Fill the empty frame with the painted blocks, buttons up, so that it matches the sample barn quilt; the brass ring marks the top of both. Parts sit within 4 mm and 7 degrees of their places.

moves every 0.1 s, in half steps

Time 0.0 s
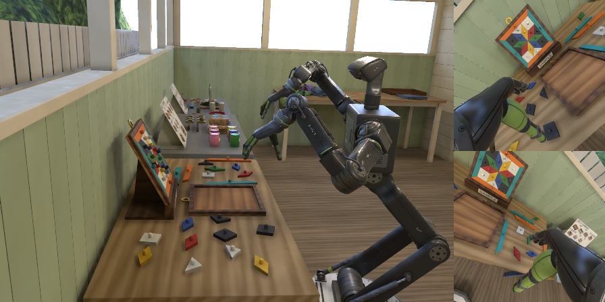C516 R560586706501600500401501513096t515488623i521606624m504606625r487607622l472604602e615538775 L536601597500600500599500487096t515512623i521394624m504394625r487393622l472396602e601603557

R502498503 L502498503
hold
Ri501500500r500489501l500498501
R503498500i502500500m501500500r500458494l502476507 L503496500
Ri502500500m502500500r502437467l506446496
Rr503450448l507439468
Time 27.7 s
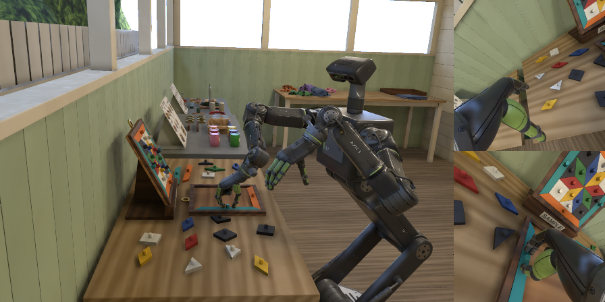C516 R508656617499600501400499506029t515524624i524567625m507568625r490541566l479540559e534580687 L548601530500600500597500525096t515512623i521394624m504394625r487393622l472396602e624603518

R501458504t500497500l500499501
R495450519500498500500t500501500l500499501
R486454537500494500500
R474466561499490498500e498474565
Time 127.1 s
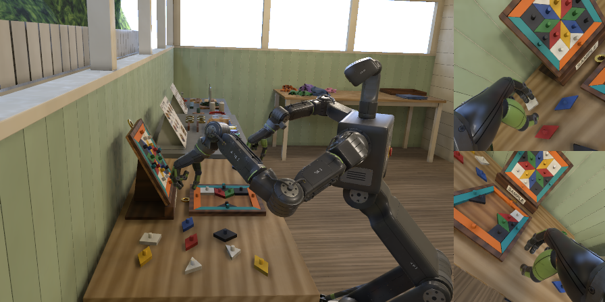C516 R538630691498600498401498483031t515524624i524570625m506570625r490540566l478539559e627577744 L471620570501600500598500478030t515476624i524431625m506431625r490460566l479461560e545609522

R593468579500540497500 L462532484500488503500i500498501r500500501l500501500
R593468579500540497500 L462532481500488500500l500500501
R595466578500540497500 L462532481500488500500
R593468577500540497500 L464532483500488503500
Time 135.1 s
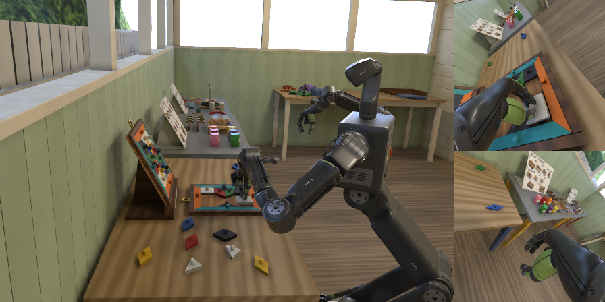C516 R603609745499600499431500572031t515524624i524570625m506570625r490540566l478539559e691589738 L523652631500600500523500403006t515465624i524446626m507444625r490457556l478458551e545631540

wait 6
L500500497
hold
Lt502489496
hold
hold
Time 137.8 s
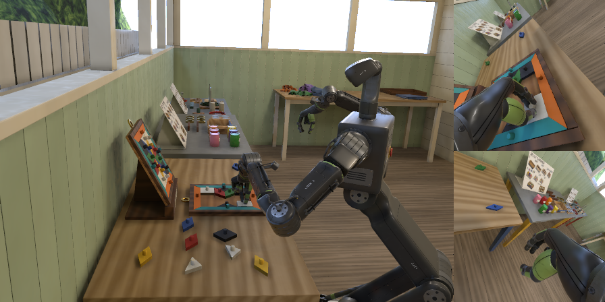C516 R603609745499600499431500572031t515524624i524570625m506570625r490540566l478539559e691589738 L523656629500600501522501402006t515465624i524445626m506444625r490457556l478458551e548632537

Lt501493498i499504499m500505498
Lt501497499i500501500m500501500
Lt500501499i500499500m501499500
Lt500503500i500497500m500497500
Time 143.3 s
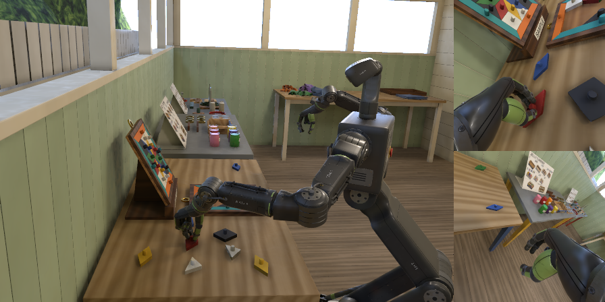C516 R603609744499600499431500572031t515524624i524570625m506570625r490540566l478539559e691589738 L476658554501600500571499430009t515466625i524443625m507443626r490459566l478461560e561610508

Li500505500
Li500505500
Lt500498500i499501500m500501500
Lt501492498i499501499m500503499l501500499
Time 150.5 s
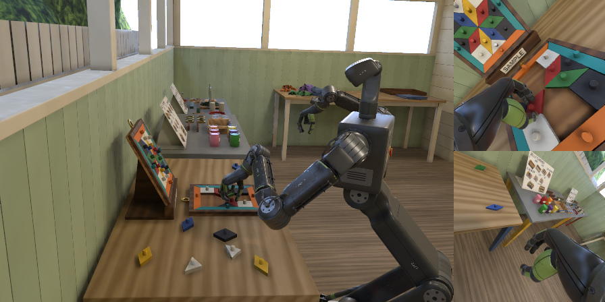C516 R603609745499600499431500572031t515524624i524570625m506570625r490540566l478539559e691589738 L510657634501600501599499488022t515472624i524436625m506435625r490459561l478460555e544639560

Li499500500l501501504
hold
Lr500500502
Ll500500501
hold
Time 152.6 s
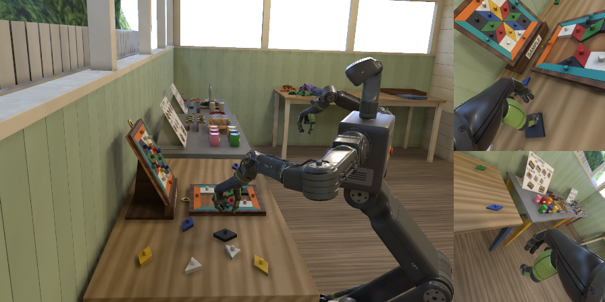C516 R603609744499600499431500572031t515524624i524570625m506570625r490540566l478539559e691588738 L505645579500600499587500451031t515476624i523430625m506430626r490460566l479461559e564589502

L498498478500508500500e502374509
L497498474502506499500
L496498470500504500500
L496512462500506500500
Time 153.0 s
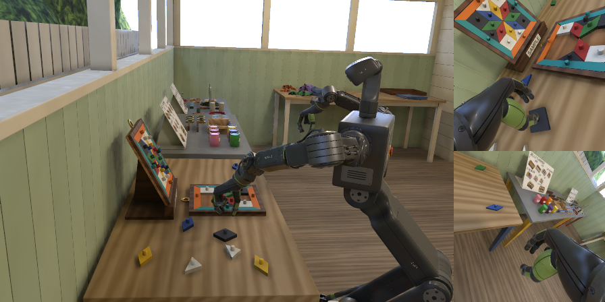C516 R603609744499600499431500572031t515524624i524570625m506570625r490540566l478539559e692588738 L505645574500600499585500447031t515476624i523430625m506430626r490460566l479461559e565568504

L496528460500508500500
R500498500 L496534465500506500500
L497528477500504500500
L499520488
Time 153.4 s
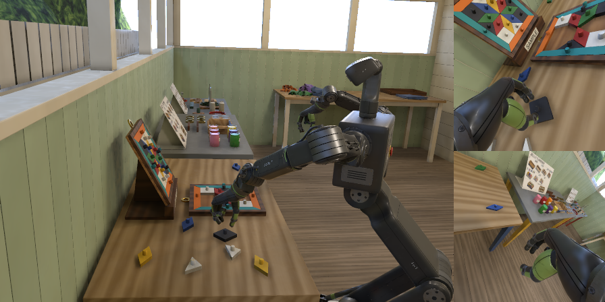C516 R603609744499600499431500572031t515524624i524570625m506570625r490540566l478539559e692588738 L504651567500600500583500444031t515476624i523430625m506430626r490460566l479461559e566564504

L500514497500502500500
L500508500
hold
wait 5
L500498503
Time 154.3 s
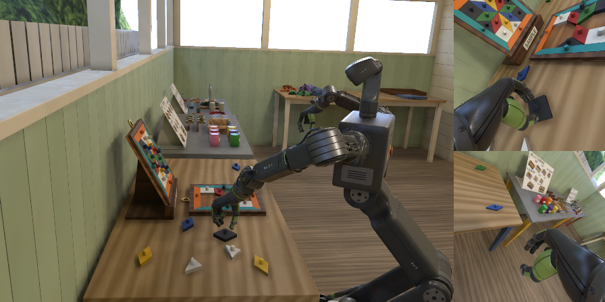C516 R603609744499600499431500572031t515524624i524570625m506570625r490540566l478539559e692588738 L504653567500600500582500443031t515476624i523430625m506430626r490460566l479461559e566566504

hold
hold
L498508501t500497500i500502500m500503500
L497516502t500495500i500504500m500505500
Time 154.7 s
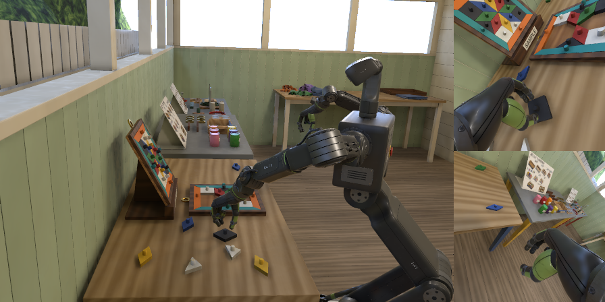C516 R603609744499600499431500572031t515524624i524570625m506570625r490540566l478539559e692588738 L504654567500600500582500443030t515476624i523431625m506431626r490460566l479461559e566567503

L498520501t500495500i500504500m500505500
L500520500t500495500i500504500m500506500
L500516500t500496500i500504500m500506500
L500508500t500496500i500504500m500506500
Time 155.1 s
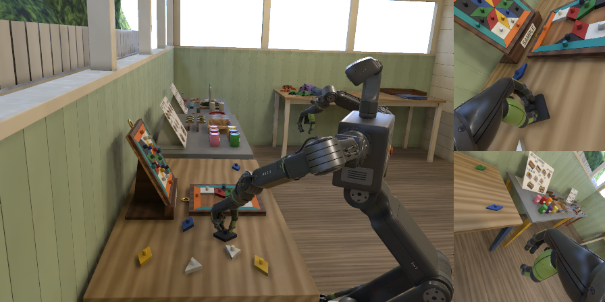C516 R603609744499600499431500572031t515524624i524570625m506570625r490540566l478539559e692588738 L504658568500600500582500443017t515469624i523436625m506438626r490460566l479461559e565572503

Lt500496500i500504500m501506500
Lt500496500i500504500m501506500
Lt500495500i500504500m500506499
Lt500501500i500505500m500501499
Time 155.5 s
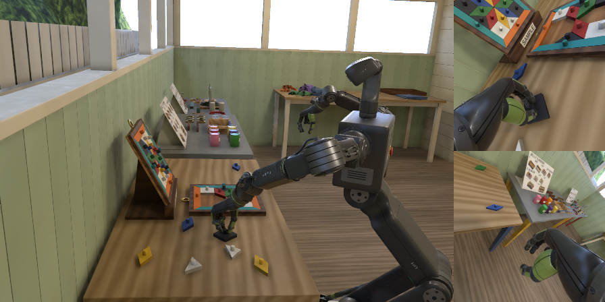C516 R603609744499600499431500572031t515524624i524570625m506570625r490540566l478539559e692588738 L504658567500600500582500443009t515467625i523441625m507444626r490460566l479461559e565572503

Lt500500499i500505500
L498500501i500505500
Lt500498500i500502500
Lt501493499i500501499m499503499r500500499
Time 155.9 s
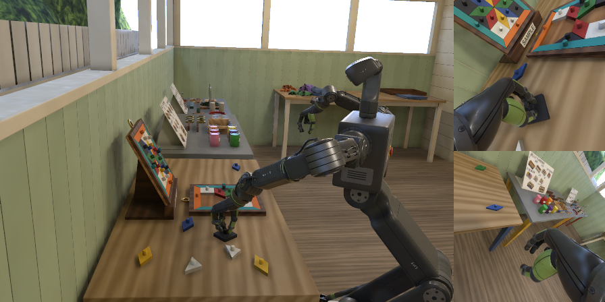C516 R603609744499600499431500572031t515524624i524570625m506570625r490540566l478539559e692588738 L504658568500600500582500443009t515468625i524445626m507443625r490460566l479461559e565573503

Lt501488497i499502498m499505498r500500497l500499498
Lt501486496i499505498m499506498l501500497
L500496500t501488496m500506497r500500497l501499497
L500474500t501489497r500500497l501499498
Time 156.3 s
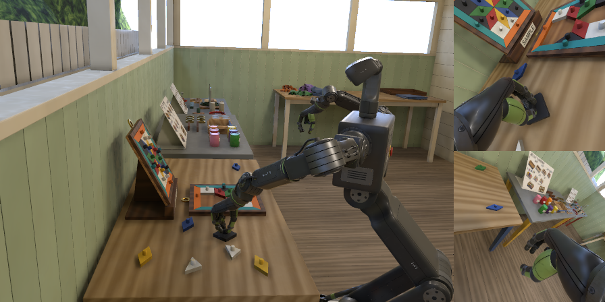C516 R603609744499600499431500572031t515524624i524570625m506570625r490540566l478539559e692588738 L504658568500600500582500443005t515465624i524445625m506444625r490460563l479461557e565572503

L500452503500498500500t500490497r500500497l500500498
L497444515500494500500r500500497l500500498
L492452529500488500500
L490468533500486500500r500500497l500499498
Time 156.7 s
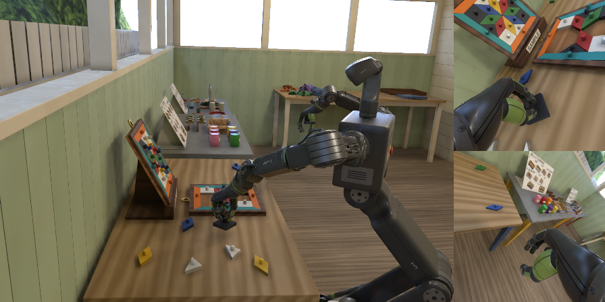C516 R603609744499600499431500572031t515524624i524570625m506570625r490540566l478539559e692588738 L503649570500600500584500446006t515465624i524445625m506444625r491460560l479460554e566568503

L492484532500488500500t500490497m500506498l500499498
L491492530500488500500r499499498l500499498
L489492529501488502500
L491492525501488502500
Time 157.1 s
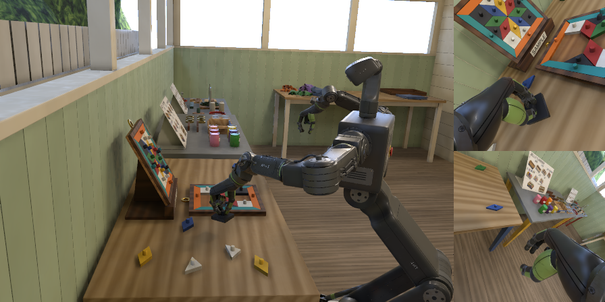C516 R603609744499600499431500572031t515524624i524570625m506570625r490540566l478539559e692588738 L501645577500600500589500455006t515465624i524445625m507444626r490459557l478459552e564590502

L489492534500484500500m499506497r500499499l500499499
L483496556499476498500
L480500574498472501500
L477500584498466501500r500498499
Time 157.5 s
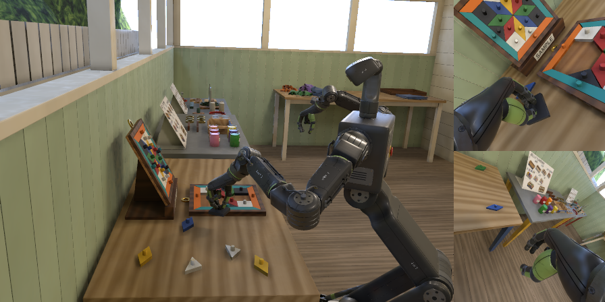C516 R603609744499600499431500572031t515524624i524570625m506570625r490540566l478539559e692588738 L498645589500600501596500471005t515465624i524445625m506444626r490458556l478458551e555616516

L475500594500460500500
L472498601500458500500
L471498602498458501500
L475498594498462501500
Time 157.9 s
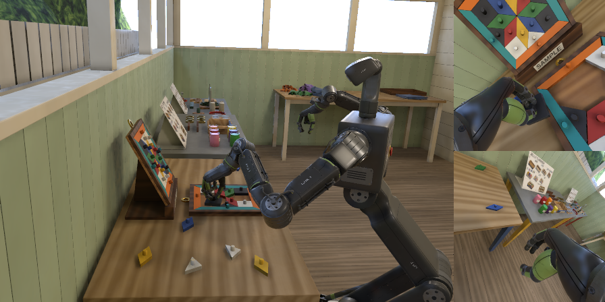C516 R603609745499600499431500572031t515524624i524570625m506570625r490540566l478539559e692588738 L491644610500600500600500502005t515465624i524445625m506444626r490457556l478458551e541628545

L479500580500468500500
L485500562501474502500
L487498546500480503500
L492508529500486500500
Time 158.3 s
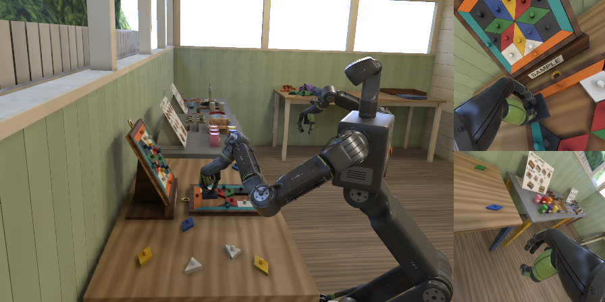C516 R603609745499600499431500572031t515524624i524570625m506570625r490540566l478539559e692588738 L487644625499600500597501522005t515465624i524445625m506444626r490457556l478458551e537629565

L496522518500492500500
L498528507501496502500
L500526500
L500520497
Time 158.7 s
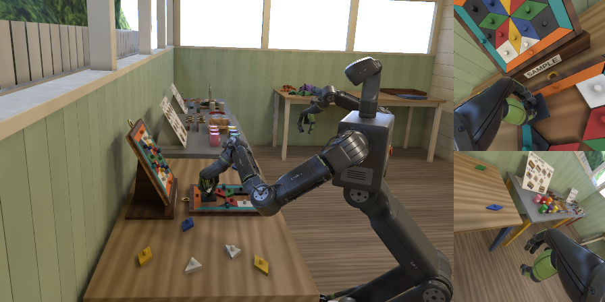C516 R603609745499600499431500572031t515524624i524570625m506570625r490540566l478539559e692588738 L487650628499600500596501526005t515465624i524445625m506444626r490457556l478458551e538631568

L500512497
L500506497
hold
hold
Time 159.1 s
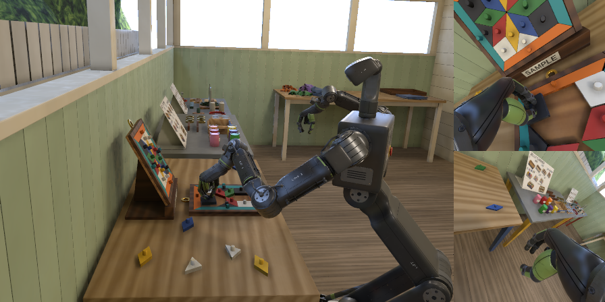C516 R603609745499600499431500572031t515524624i524570625m506570625r490540566l478539559e692588738 L487652628499600500596501526005t515465624i524445625m506444626r490457556l478458551e539632568

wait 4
L502498496t499491497i498505498
hold
L502498496
hold
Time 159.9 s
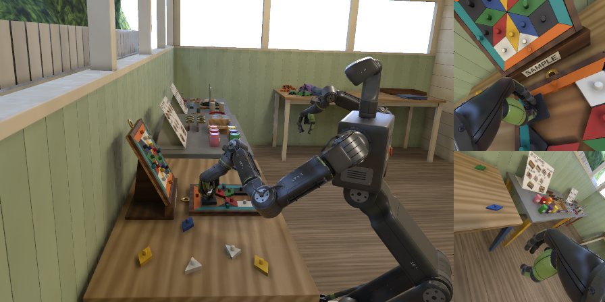C516 R603609745499600499431500572031t515524624i524570625m506570625r490540566l478539559e692588738 L487652628499600500596501526006t515466624i523445625m506444625r490457556l478458551e539632567

hold
L500498497
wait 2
L502498499500504500500
L502498499500510500500
L502500499500510500500
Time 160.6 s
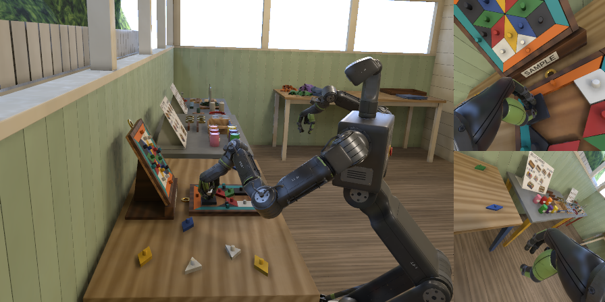C516 R603609745499600499431500572031t515524624i524570625m506570625r490540566l478539559e692588738 L487652628499600500597501523006t515466624i523445625m506444625r490457556l478458551e539632567

L502500499502508499500
L502502499
L502506499
L500510497
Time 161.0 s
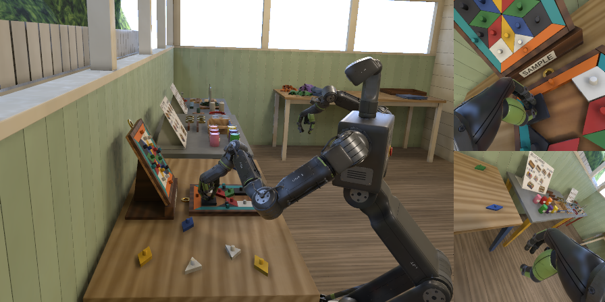C516 R603609745499600499431500572031t515524624i524570625m506570625r490540566l478539559e692588738 L487653628499600500598500519006t515466624i523445625m506444625r490457556l478458551e539632566

L499510496
L495508491
L496506488
L497506490
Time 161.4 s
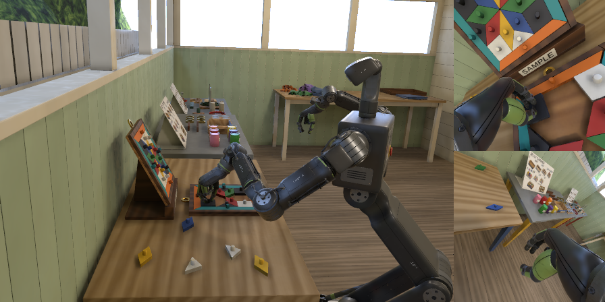C516 R603609745499600499431500572031t515524624i524570625m506570625r490540566l478539559e692588738 L486656627499600500598500519006t515466624i523446625m506444625r490457556l478458551e540633564

L499506496
L500504497
hold
hold
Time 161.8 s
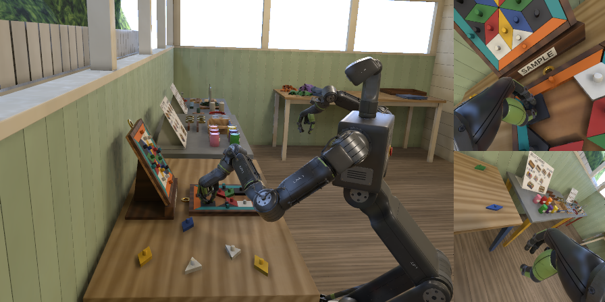C516 R603609745499600499431500572031t515524624i524570625m506570625r490540566l478539559e692588738 L486656627499600500598501519006t515466624i523446625m506445625r490457556l478458551e540633564

hold
Lt500492498i499503499m500503499
Lt500497500i500501500m500501500
Lt500501500i500499500m500499500
Lt500503500i500497500m500497500
Lt500505500i500495500m500495500
Lt500506500i500490500m500491500r500502504l501502502
Lt500503500i500493500m500493500r500501503l500501503
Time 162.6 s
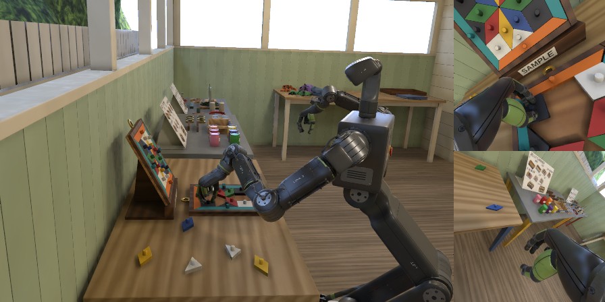C516 R603609745499600499431500572031t515524624i524570625m506570625r490540566l478539559e692588738 L486657626499600500598501520015t515470625i523441625m506440625r490457556l478458551e540633564

Lt500500499m500496500r500502507l501502506
Lr500501504l500501504
Lr500500504
Lr500500502l500500502
Lr500500502
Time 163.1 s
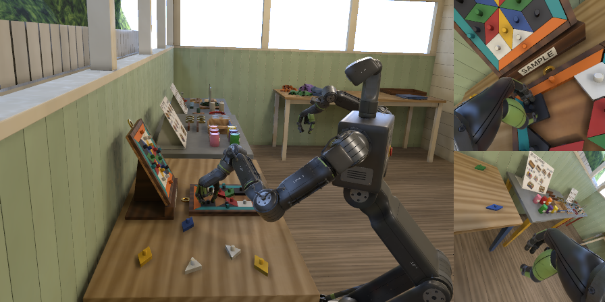C516 R603609745499600499431500572031t515524624i524570625m506570625r490540566l478539559e692588738 L486657626499600500598501520021t515471624i523436625m506435625r490459564l478461558e540633564

Lr500500502
L500494497t500505500i500495500m500495500r500500502l500500501
L500478497r500501501
L502458496500502500500l501500501
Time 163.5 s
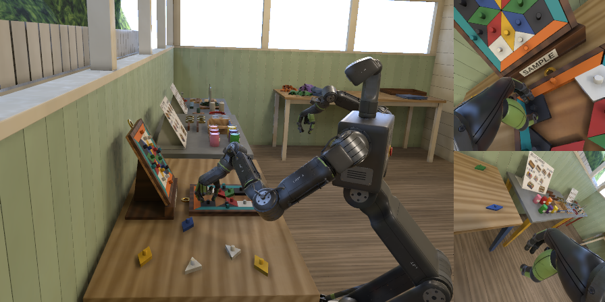C516 R603609745499600499431500572031t515524624i524570625m506570625r490540566l478539559e692588738 L486653626499600501598501519030t515475624i523431625m506431625r490460566l478461559e540633564

L506452482500508500500e486480483
L509456463500514500500
L516466439500524500500
L521476420499534498500
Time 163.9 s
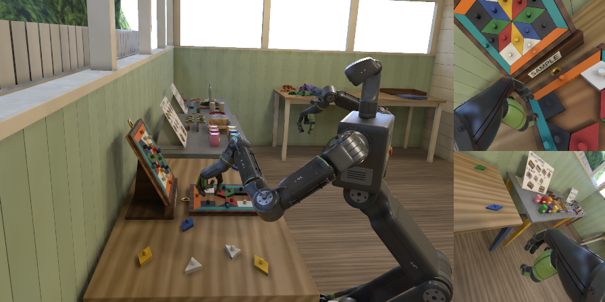C516 R603609745499600499431500572031t515524624i524570625m506570625r490540566l478539559e691588738 L488646619499600500600501509031t515476624i523431625m506430625r490460566l479461559e538629555

L525490402499542498500
L528496394500546500500
L530498392502546499500
L530498395502546499500e572422359
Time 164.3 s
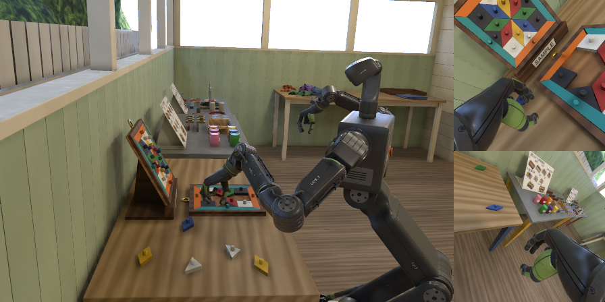C516 R603609745499600499431500572031t515524624i524570625m506570625r490540566l478539559e691588738 L494644597500600500597500475031t515476624i523431625m506430625r490460566l479461559e549623526

L523498416500536500500
L517498438500526500500
L515500448500522497500
L513500449499522498500
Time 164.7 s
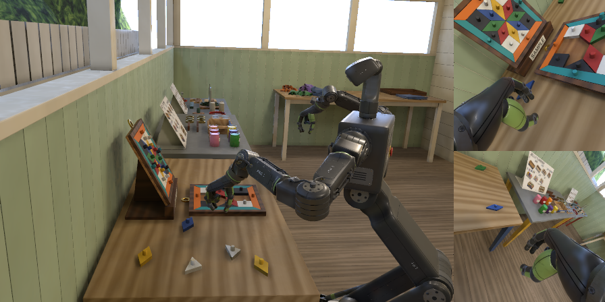C516 R603609744499600499431500572031t515524624i524570625m506570625r490540566l478539559e692588738 L499644580500600500587500451031t515476624i523431625m506430625r490460566l479461559e561604506

Re501500502 L511500459500522500500e521322468
L510498467502518499500e509312498
L510496467502514499500e511360511
L508498465500512500500
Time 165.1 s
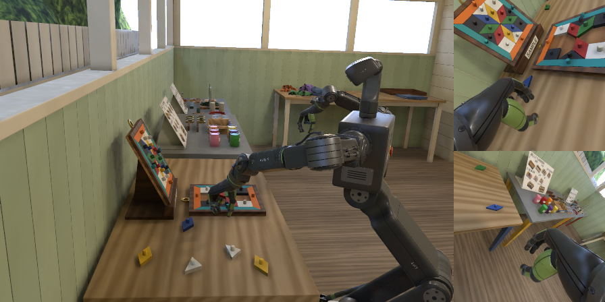C516 R603609745499600499431500572031t515524624i524570625m506570625r490540566l478539559e692588738 L501644572500600499580499440031t515476624i523431625m506430625r490460566l479461559e565569503

L507498464500514500500
L507498464500514500500
L508498455500518500500
L513500442500524500500e540508479
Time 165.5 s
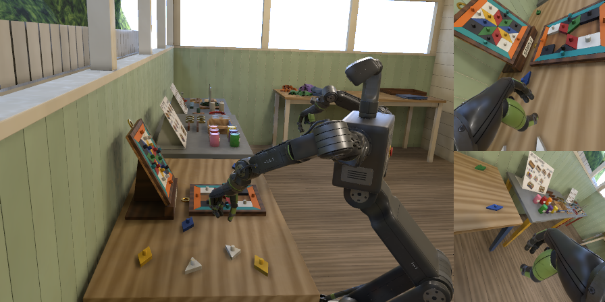C516 R603609744499600499431500572031t515524624i524570625m506570625r490540566l478539559e692588738 L503644565500600499573500432031t515476624i523431625m506430625r490460566l479461559e569561504

L518500432500530500500
L521500433499532498500
L520500428499534498500
L518508432500532500500
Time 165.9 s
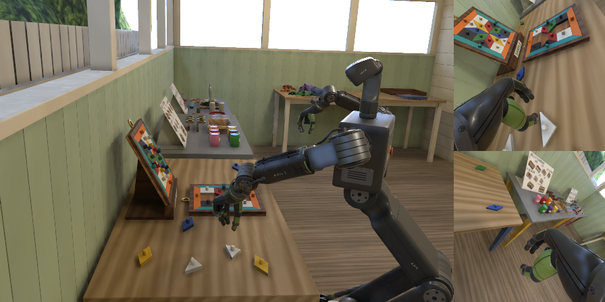C516 R603609744499600499431500572031t515524624i524570625m506570625r490540566l478539559e691588738 L507644549500600499556499417031t515476624i523431625m506430625r490460566l479461559e579565498

L516524446500526500500
L512534460499520498500
L506532475499512498500
L503524488498506501500
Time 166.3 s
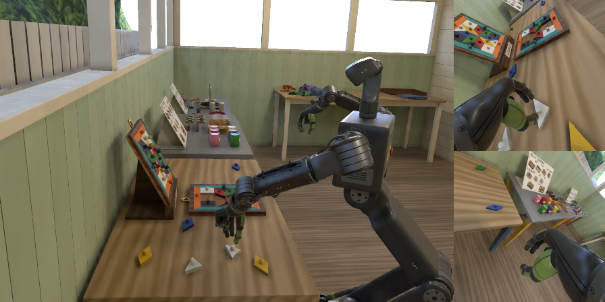C516 R603609744499600499431500572031t515524624i524570625m506570625r490540566l478539559e691588738 L510651539500600500543500410031t515476624i523431625m506430625r490460566l479461559e580569497

L500514497
L500508500
L500502500499500498500
hold
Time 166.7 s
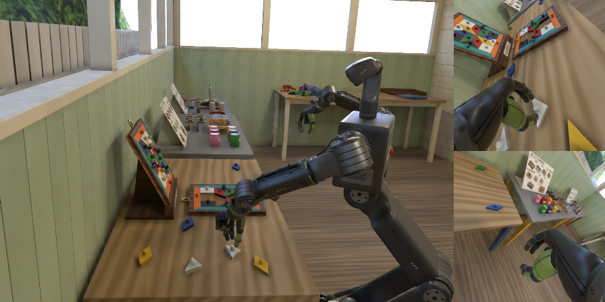C516 R603609744499600499431500572031t515524624i524570625m506570625r490540566l478539559e691588738 L510653539500600499542499409031t515476624i523431625m506430625r490460566l479461559e580570497

L498500501
hold
hold
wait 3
L498498504
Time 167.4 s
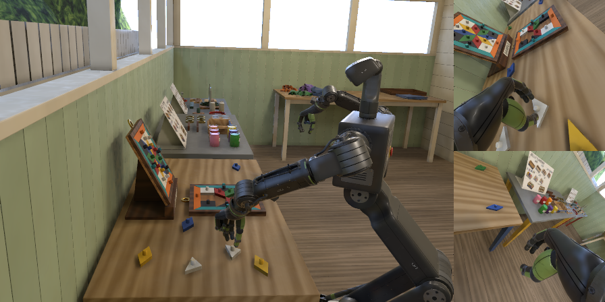C516 R603609744499600499431500572031t515524624i524570625m506570625r490540566l478539559e691588738 L510653539500600499542499409031t515476624i523431625m506430625r490460566l479461559e580570497

L499498506
hold
hold
L500506497502500499500t500497501i500503500m500504500
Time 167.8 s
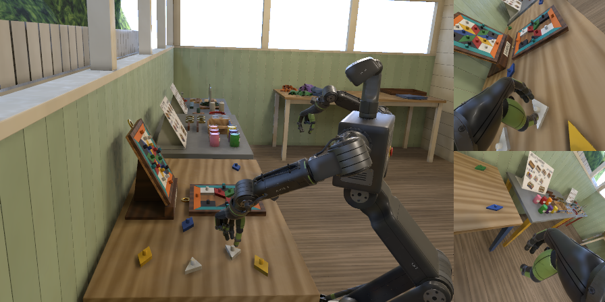C516 R603609744499600499431500572031t515524624i524570625m506570625r490540566l478539559e691588738 L510653540500600499542499409031t515476624i523431625m506430625r490460566l479461559e580570497

L500514497t500496501i500504500m500505500
L500520500t500496500i500504500m500505500
L501522502t500494500i500504500m500506500
L501516502t500495500i500504500m500505500
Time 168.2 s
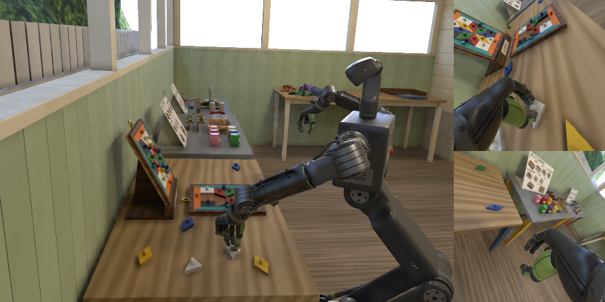C516 R603609744499600499431500572031t515524624i524570625m506570625r490540566l478539559e691588738 L510657539501600500542500409019t515470625i523436625m506437626r490460566l479461559e578572497

L500508500t500495500i500504500m500506500
Lt500495500i500505500m500506500
Lt500495500i500505500m500506500
Lt500497500i500505500m500503500
